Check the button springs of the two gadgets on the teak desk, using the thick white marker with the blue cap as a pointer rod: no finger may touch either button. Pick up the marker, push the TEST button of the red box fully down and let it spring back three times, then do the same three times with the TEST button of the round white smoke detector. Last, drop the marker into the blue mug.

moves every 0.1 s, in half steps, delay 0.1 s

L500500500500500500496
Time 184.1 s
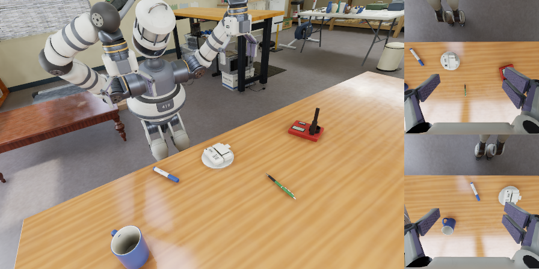C536 R441573391500600500587500549120e382542411 L530565443500600500587500549120e533539503

L489508491499508501500
L472520474499522501482
L450534456496540501500
L435546443494556503482
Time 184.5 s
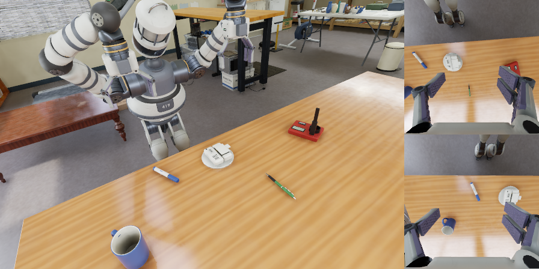C536 R441573391500600500587500549120e382542411 L525569438499600498593501536102e533539500

L427556437493566504500
L425562435493568507480e501524448
L427562437491570505500e500528443
L430562437491570505484
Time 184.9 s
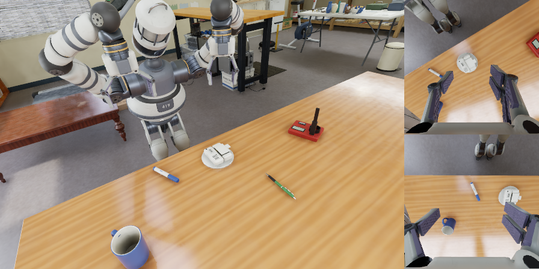C536 R441573391500600500587500549120e382541411 L510581425495600495599504490072e532543490

L429564440493572504500
L432564440493570504490
L432564440490570504500
L434564441490572504494e481540437
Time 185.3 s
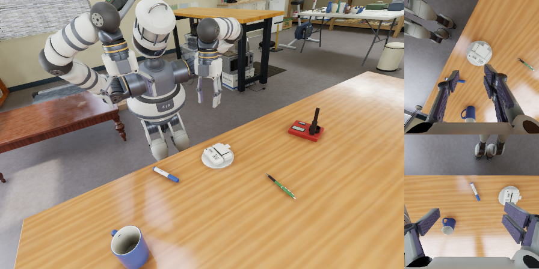C536 R441573391500600500587500549120e382542411 L496593413491599494582505444052e529549477

L432566443490572504500e478546437
L435566443491572502500e471550435
L436568444489570502500
L438566446489570502500
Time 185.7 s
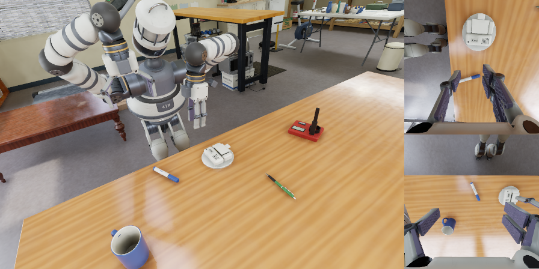C536 R441573391500600500587500549120e382541411 L483607402486599495545502411046e522558464

L438568446490570504500
L440568446490570504500
L442570447487570504500
L444570450487570504500
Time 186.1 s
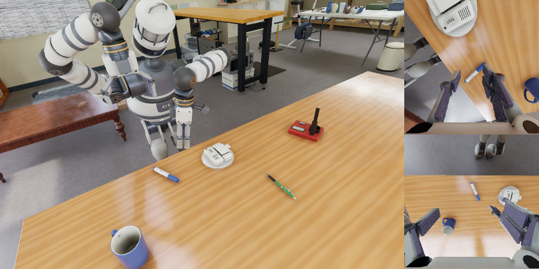C536 R441573391500600500587500549120e382541411 L471621392482598497497496400046e512569453

L447572453487568504500
L451574458487568504500
L463568468490560504500
L477556480491546502500
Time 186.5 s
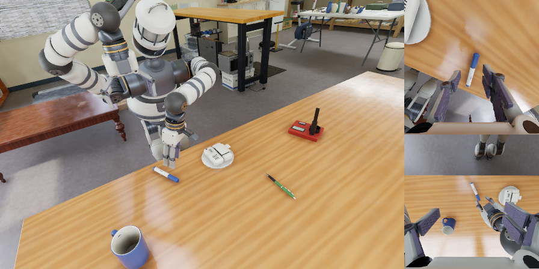C536 R441573391500600500587500549120e382541411 L461635384478597500453489412046e499580446

L489536488493528501500
L497516494
L500504497
L501500499500500500500
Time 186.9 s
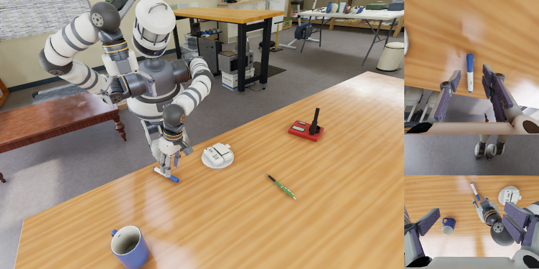C536 R441573391500600500587500549120e382541411 L459640382477597500442486419046e496583446

hold
L500500500
L500504500
L499512499
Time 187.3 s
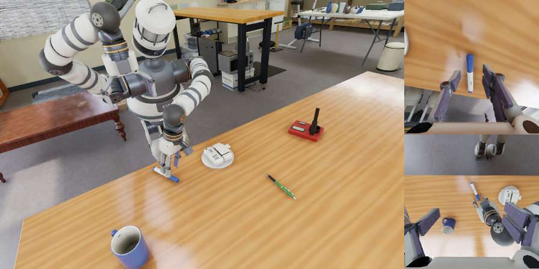C536 R441573391500600500587500549120e382541411 L459640382477597500442487420046e496584446

L497522497
L497530497e499524499
L499532499
L500532500
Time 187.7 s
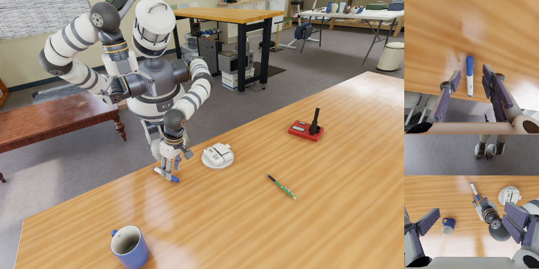C536 R441573391500600500587500549120e382542411 L459646382477597500442487419046e495588445

L500530500
L500526500
L500518500
L500512500
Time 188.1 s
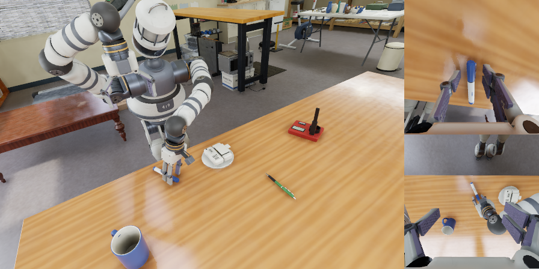C536 R441573391500600500587500549120e382542411 L459650382477597500442487419046e495590445

L500508500500500500484
L500506500
hold
L499504499500500500475
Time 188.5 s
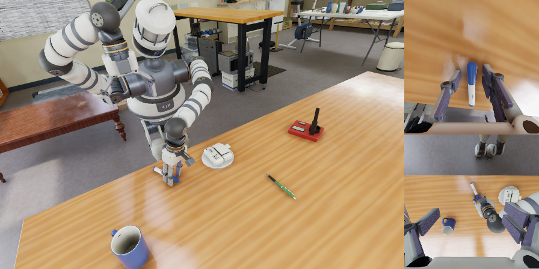C536 R441573391500600500587500549120e382542411 L459652382477597500442487419031e495591445

hold
hold
hold
L500502500499500501490
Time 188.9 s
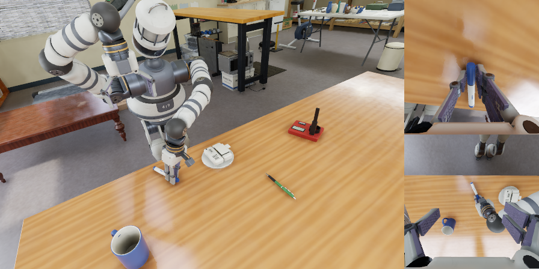C536 R441573391500600500587500549120e382542411 L459652382477597500442487419020e495591445

L500502500500500500490
L500502500500500500490
hold
hold
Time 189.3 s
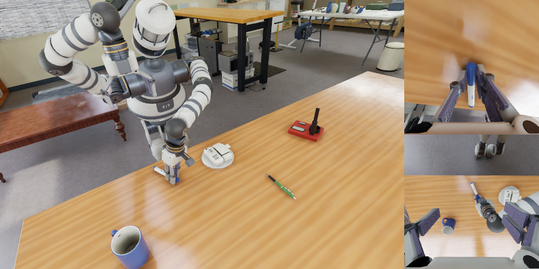C536 R441573391500600500587500549120e382542411 L459652382477597500442487419019e495591445

hold
L514480506495500494500
L532456514489502488500
L564436529484504482500
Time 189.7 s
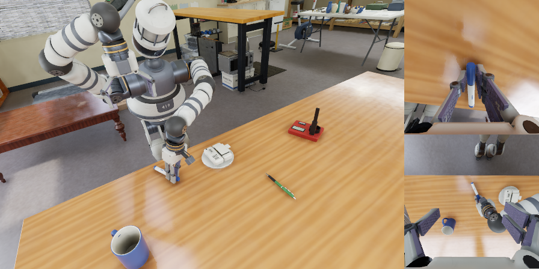C536 R441573391500600500587500549120e382542411 L462648383481598496441486420019e501586446

L587432540483506478500e600430545
L605432551481506476500e605436556
L611436554483506475500
L616442557483506475500
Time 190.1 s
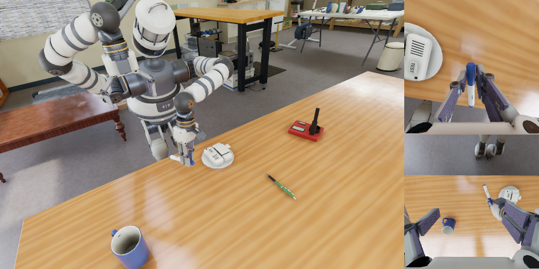C536 R441573391500600500587500549120e382541411 L481635392496598482436484425019e522573457

L618446556483506475500e578450580
L618448556483504475500e573460587
L618450556483504475500e570470596
L619454557483504475500e566478602
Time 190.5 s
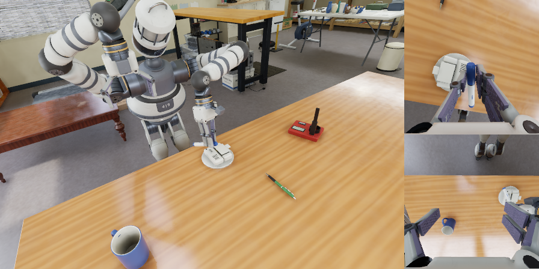C536 R441573391500600500587500549120e382541411 L504624403511594468431485430019e538564475

L620456559483504475500e561490607
L620456559483504475500e554498610
L622458560483504475500e549510617
L622462560481504476500
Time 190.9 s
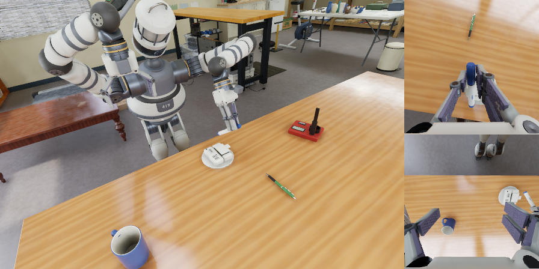C536 R441573391500600500587500549120e382542411 L529615415525586455426487434019e550564498

L622462557480504475500
L623468559482504474500
L623470559482504474500
L624472560480504475500
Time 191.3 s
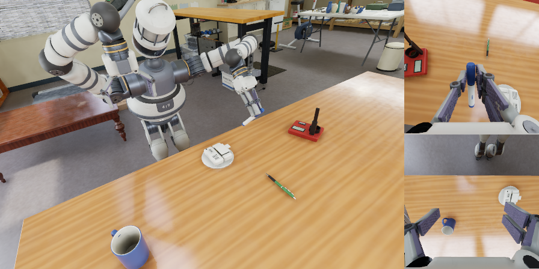C536 R441573391500600500587500549120e382542411 L553608426536573442421491439019e555572523

L624474560480504475500
L626480562480504475500
L626486562479504473500
L623494562477504472500
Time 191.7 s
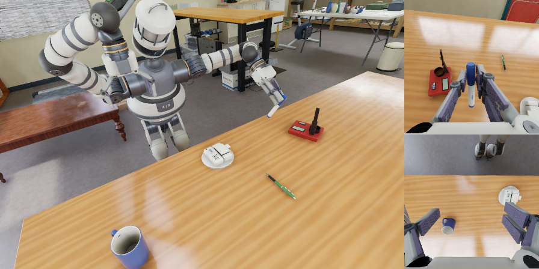C536 R441573391500600500587500549120e382542411 L578604438545557431418496443019e553586543

L623504562477504472500
L617524558477504472500
L604542552477504472500e469540549
L572556538481504476500
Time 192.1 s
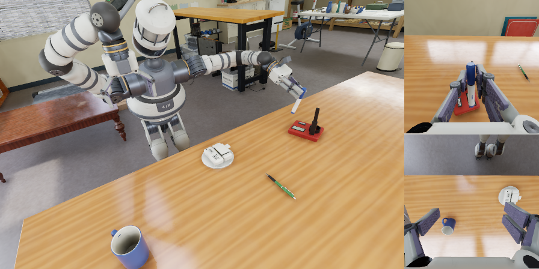C536 R441573391500600500587500549120e382542411 L601608449551536422416503446019e547598556

L539556522488502484500
L515536508
L504516502499500499500
hold
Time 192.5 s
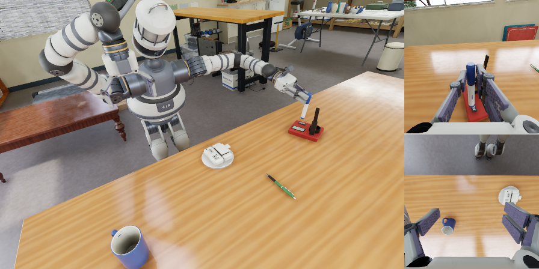C536 R441573391500600500587500549120e382542411 L607616452552528420415506447019e545600558

hold
L500500500
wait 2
L497502503
L496506504
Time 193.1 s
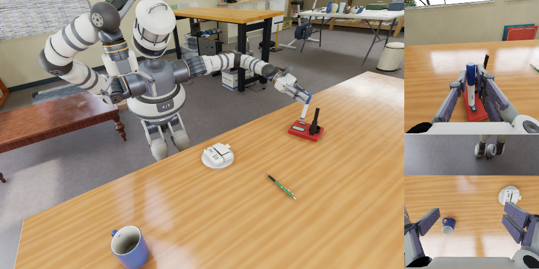C536 R441573391500600500587500549120e382542411 L606616452552528420415506447019e545600558

L497512503
L499516501
L500516500
L500514500
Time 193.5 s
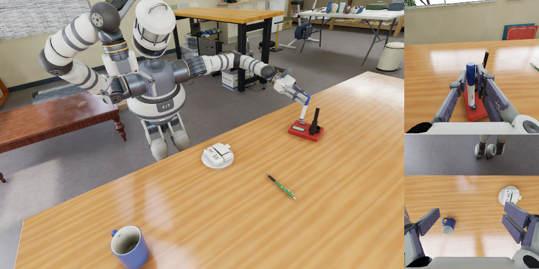C536 R441573391500600500587500549120e382542411 L606618453552528420415506447019e545601559

L499512499
L500508500
L500506500
L500502500
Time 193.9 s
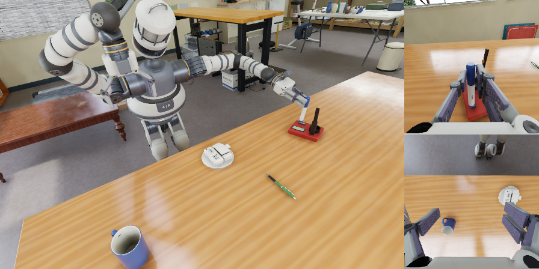C536 R441573391500600500587500549120e382542411 L606620452552528420415506447019e545601559

hold
hold
hold
L500506500
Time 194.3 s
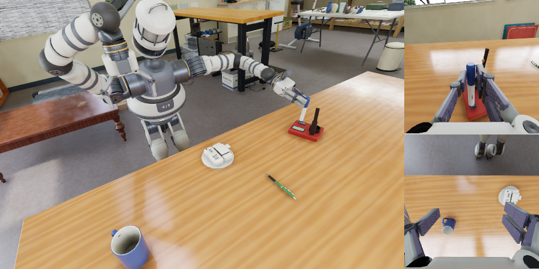C536 R441573391500600500587500549120e382542411 L606621452552528420415506447019e545601559

L500510500
hold
hold
hold
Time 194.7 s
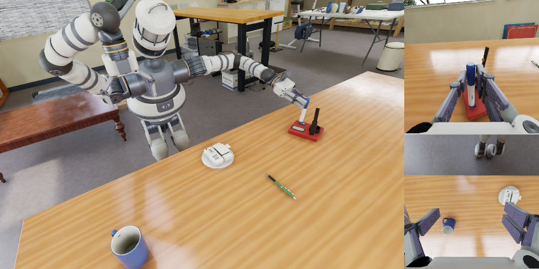C536 R441573391500600500587500549120e382542411 L606622452552528419415506447019e545602559

L500506500
L500510500
hold
hold
hold
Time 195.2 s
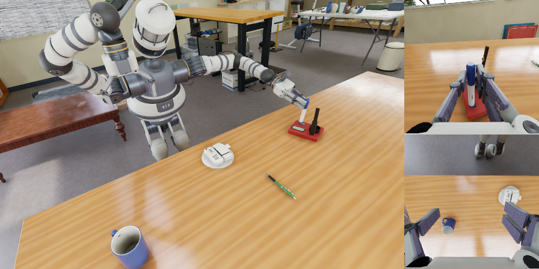C536 R441573391500600500587500549120e382542411 L606622452552528419415506447019e545602559

L501508499
L503510500
hold
L501510501
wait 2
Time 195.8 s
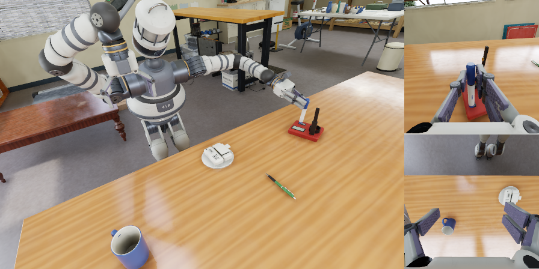C536 R441573391500600500587500549120e382542411 L606622452552527419415506447019e545602559

hold
L503496500
L503484500
L500482500
hold
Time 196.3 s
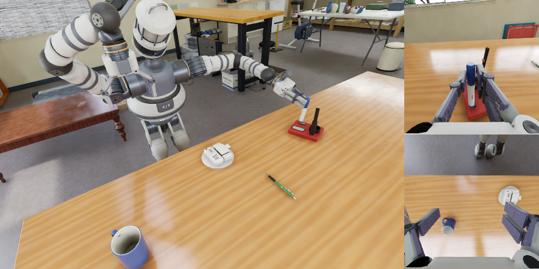C536 R441573391500600500587500549120e382542411 L606620452552529420415505447019e545601559

L500506500
L500516500
L500520500
L500516500
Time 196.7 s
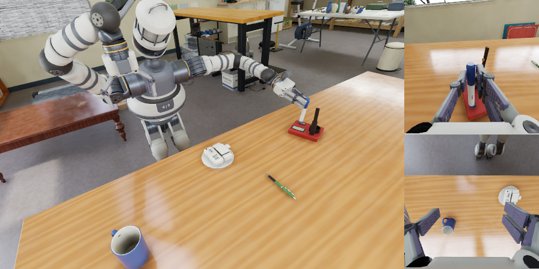C536 R441573391500600500587500549120e382542411 L606622452552528419415506447019e545602559

L500512500
hold
L503496500
L503484500
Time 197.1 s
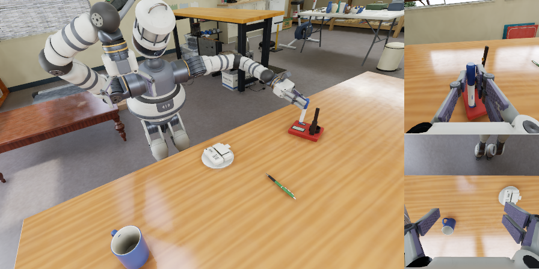C536 R441573391500600500587500549120e382542411 L606622452552528419415506447019e545602559

L500482500
hold
L500504500
L500516500
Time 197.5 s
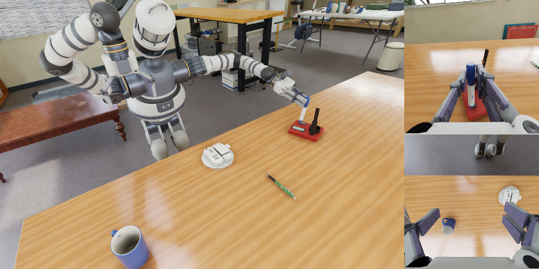C536 R441573391500600500587500549120e382542411 L606620452552528420415506447019e545601559

L500520500
L500518500
hold
hold
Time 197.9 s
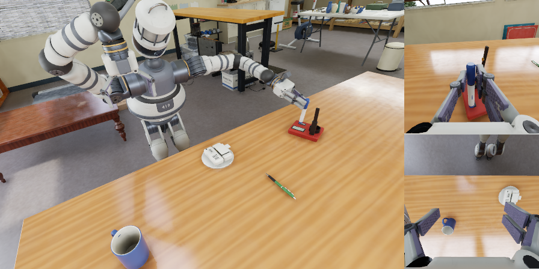C536 R441573391500600500587500549120e382542411 L606622452552527419415506447019e545602559

hold
hold
L503496500
L499480499500502503500
L478464490501510501500
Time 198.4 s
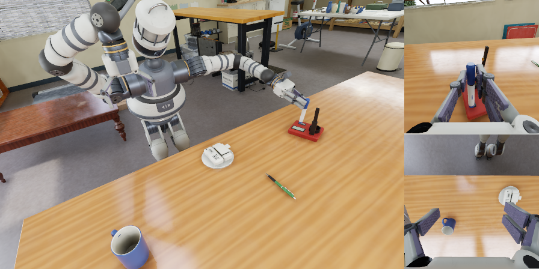C536 R441573391500600500587500549120e382542411 L606621452552528419415505447019e545601559

L450458480503520497500
L421460469503528497500
L399466459504532499500
L386472452504534499500
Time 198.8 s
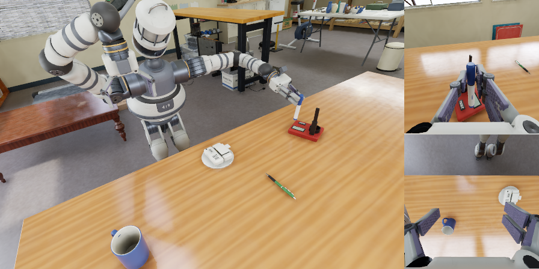C536 R441573391500600500587500549120e382542411 L592613447538530412408507462019e544598560

L379478450504534499500
L379482450501532499500
L379484453500532500500
L378486451500532500500
